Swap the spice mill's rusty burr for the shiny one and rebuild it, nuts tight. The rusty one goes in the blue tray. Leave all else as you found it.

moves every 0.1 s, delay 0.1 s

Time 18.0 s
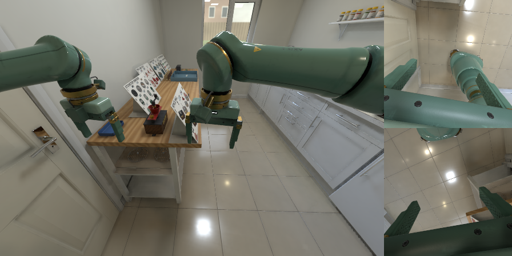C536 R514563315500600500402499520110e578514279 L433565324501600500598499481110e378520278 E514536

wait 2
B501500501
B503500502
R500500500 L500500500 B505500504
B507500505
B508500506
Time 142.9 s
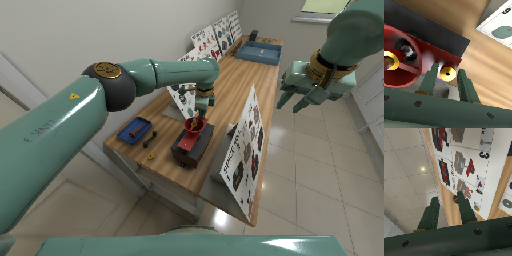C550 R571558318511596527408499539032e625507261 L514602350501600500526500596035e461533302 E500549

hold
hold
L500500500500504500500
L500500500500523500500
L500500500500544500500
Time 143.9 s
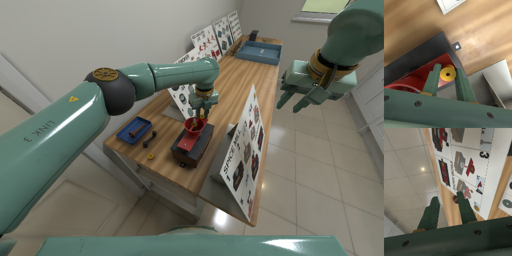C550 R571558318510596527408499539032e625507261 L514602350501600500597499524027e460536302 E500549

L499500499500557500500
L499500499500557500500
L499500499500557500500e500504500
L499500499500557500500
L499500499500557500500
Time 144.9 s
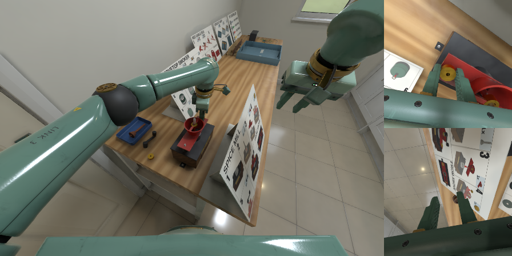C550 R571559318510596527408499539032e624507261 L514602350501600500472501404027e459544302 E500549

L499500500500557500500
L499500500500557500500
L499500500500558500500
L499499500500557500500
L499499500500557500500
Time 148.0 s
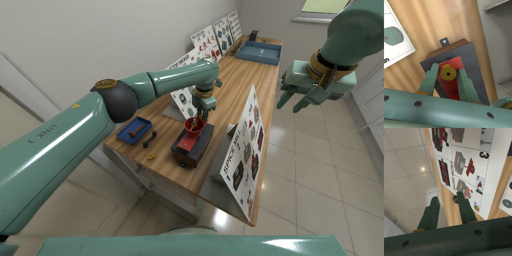C550 R571558318511596527408499539032e625507261 L514602350501600500554500416035e459542303 E500549

L500499499500442500500
L500499499500443499500
L500499500500443499500
L499500500500443500500e502491500
L500500499500443500500
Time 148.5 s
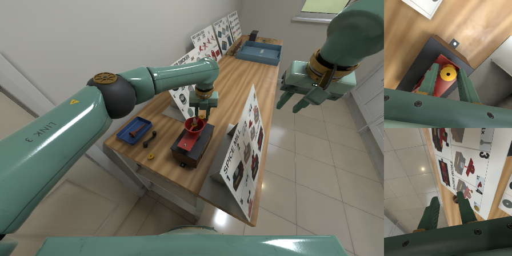C550 R571558318511596527408499539032e625507261 L514602350501600500600499495035e459538303 E500549

L500499499500443500500
L500499500500443500500
L500499500500443500500
L500499499500447499500e501489499
L500499499500466499500
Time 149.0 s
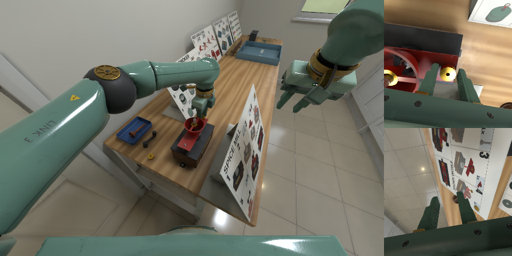C550 R571558318511596527408499539032e625507261 L514602350501600500546500589035e461534302 E500549

L499499500
L500500500500498500500
L500499500500500500465
hold
hold
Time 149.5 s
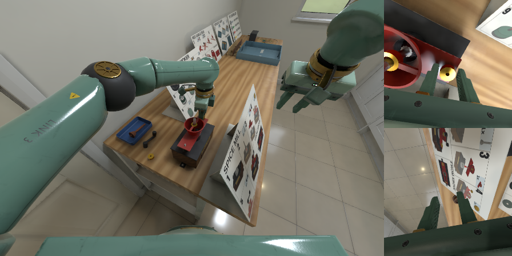C550 R571559318511596527408499539032e625507261 L514602350501600500527500596027e461532302 E500549

hold
L500499500501504500500
L500499500501524500500
L500499500500545500500
L500499499500555500500
L500499499500557500500
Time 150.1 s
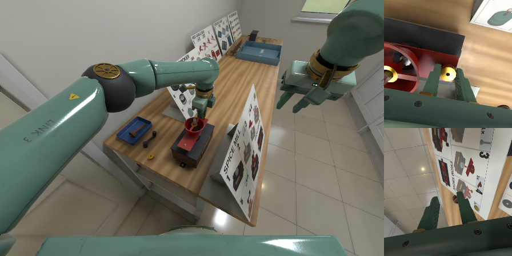C550 R571558318511596527408499539032e625507261 L514602350501600500557499582026e461534302 E500549

L500499499500557500500
L500499499500557500500
L500499499500557500500e499505500
L499499499500557500500
L499499499500558500500
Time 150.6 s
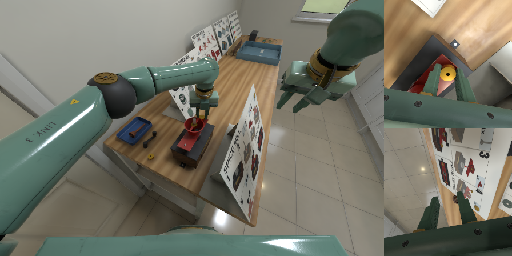C550 R571558318510596527408499539032e625507261 L514602350501600500600499493026e460538302 E500549

L499499499500558500500
L499499499500558500500
L499499499500557500500e500504500
L499499499500557500500
L499499499500557500500
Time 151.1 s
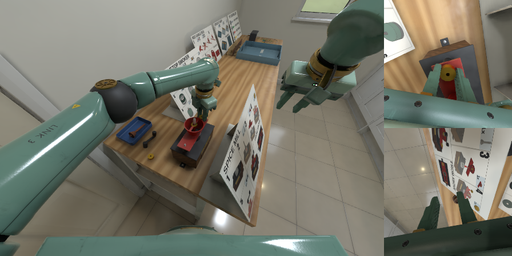C550 R571558318510596527408499539032e624507261 L514602350501600500544500410026e459542302 E500549

L499499499500557500500
L499499499500558500500
L499499500500558500500
L499499500500558500500e501503500
L499499500500557500500
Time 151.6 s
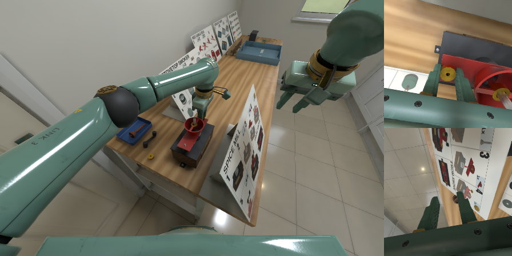C550 R571559318510596527408499539032e624507261 L514602350501600500443501418026e459545302 E500549

L499499500500556500500
L499499500500558500500
L500499498501558500500
L500499498501558500500
L499499498500554500500
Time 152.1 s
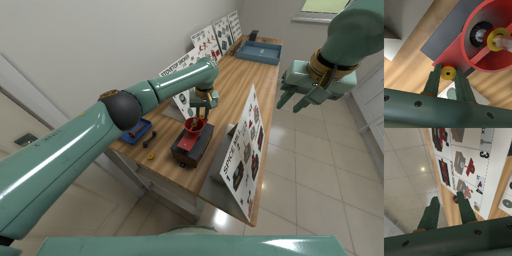C550 R571558318510596527408499539032e624507261 L514602350501600500400501507025e459548302 E500549

L499499499500535500500
L499499499500515500500
hold
hold
L499499499500514500500e500497501
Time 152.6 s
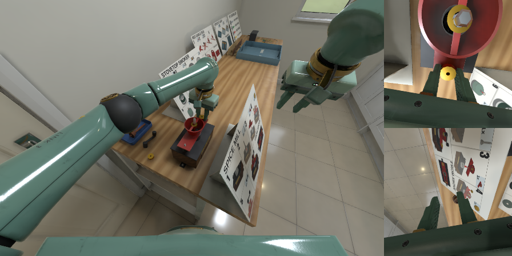C550 R571558318510596527408499539032e624507261 L514602350501600500416501554026e459549301 E500549

L499499499500523500500
L499499499500518500500
hold
L500500500
hold
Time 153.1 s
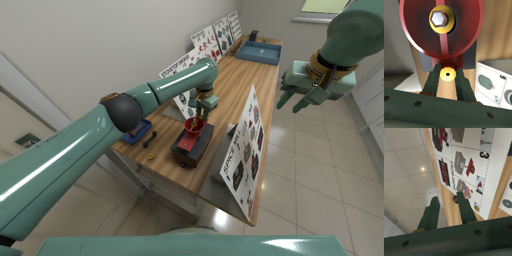C550 R571559318511596527408499539032e625507261 L514602350501600500430501571027e459549301 E500549

hold
hold
hold
L500500500500501500511
hold
hold
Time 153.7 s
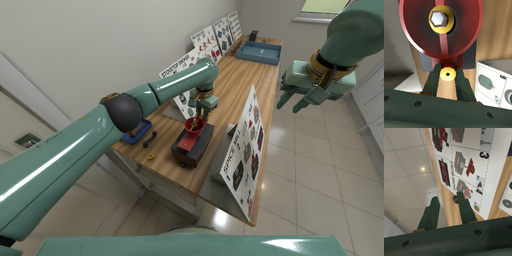C549 R571558318511596527408499539032e625507262 L514602350501600500430501571038e460549302 E500549

L500499499
hold
hold
hold
L500488500500499500500
L499476499500496500500
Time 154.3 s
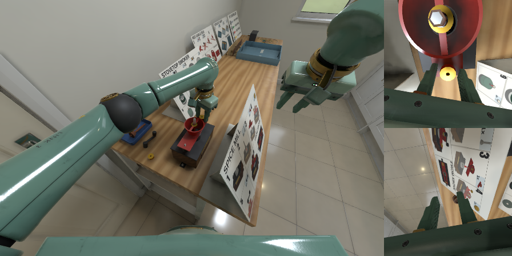C550 R571558318511596527408499539032e625507261 L514602350501600500430501572038e460549301 E500549

L494463497500486500500
L488458493500475500504
L477460488500468501500
L467470482500465501500e453477506
L458486477500464500500e443482503
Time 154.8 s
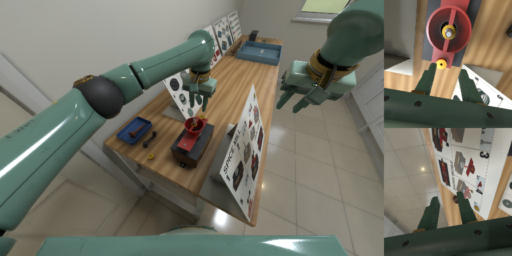C550 R571559318510596527408499539032e625507261 L507583347501600501409500541042e451540304 E500549

L453499473499463500500
L452510472498463500500
L454517473498463500500
L456523474499463500500
L458527475499463501500
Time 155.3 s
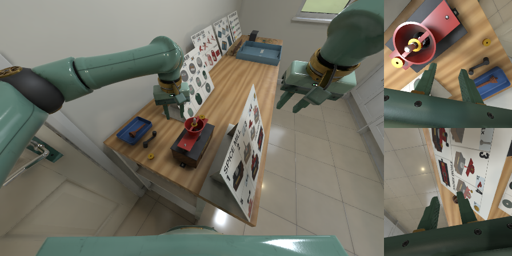C550 R571558318510596527408499539032e625507261 L484586334501600501403501476042e421535303 E500549

L459531476499463501500
L461534477499463500500
L464537478499464500500
L468539480499465500500
L473541484499466500500
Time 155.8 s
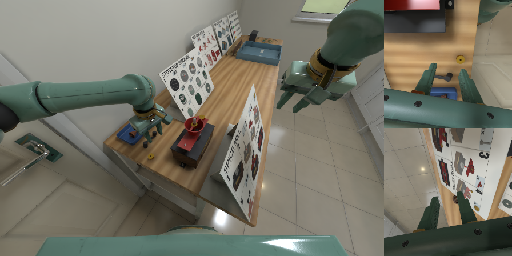C550 R571558318510596527408499539032e625507261 L463603322500600501439500421042e399540294 E500549

L479540488500469500500
L486533491500475501500
L493522495500484501500
L497511498500492500500
hold
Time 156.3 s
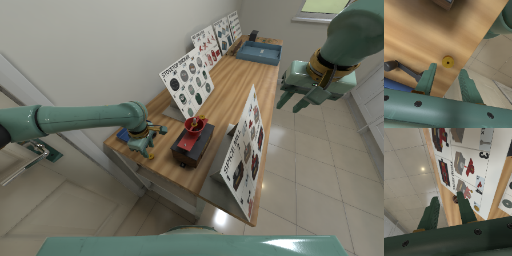C550 R571558318510596527408499539032e625507261 L455620318499600500479500402042e392548288 E500549

hold
L500499499
L500500499
L500508500
L499516500
L499520499500501500500
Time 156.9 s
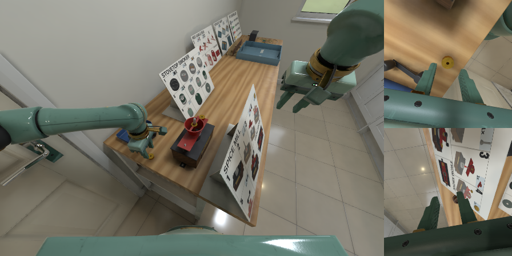C549 R571558318511596527408499539032e625507261 L455622318500600500480500402042e392549287 E500549

L500520499
L500518499
L500514499
hold
L500502500
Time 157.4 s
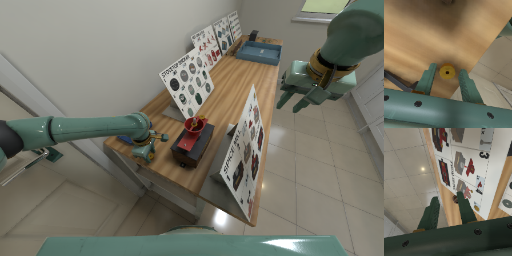C550 R571558318511596527408499539032e625507261 L455631318500600500479500402042e393555287 E500549

hold
L500500500500500500460
L500499499500500500460
L500499499500500500463
hold
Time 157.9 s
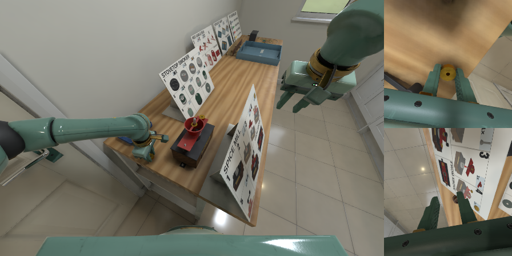C550 R571558318511596527408499539032e625507261 L455632318500600500479500402027e394555287 E500549

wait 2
L500489500
L500479500500498500500
L503472500500489500500
L508471499500478500500
L515470499500466500500
